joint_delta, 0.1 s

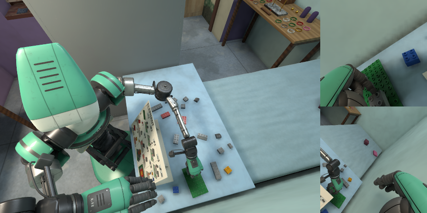R joints 111 18 -21 78 72 -114 -5, 522 -110 1257, 18 8 -98, 56 81 16, 96, tips 15 -12 123, 21 106 124, 4 106 125, -13 107 122, -28 104 102. L joints 86 40 -81 81 76 -48 3, 654 124 769, 0 -1 -100, -79 61 0, 15, tips 16 -25 124, 16 -66 126, 6 -45 63, -10 -43 56, -22 -42 51. Torso joints 156. Base. Camera 605 -72 1697, -30 43 -85, 84 54 -3

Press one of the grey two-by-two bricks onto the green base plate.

L492495498496491513496485t502478494i502522492m500500500r500501500l500500500 B500500500
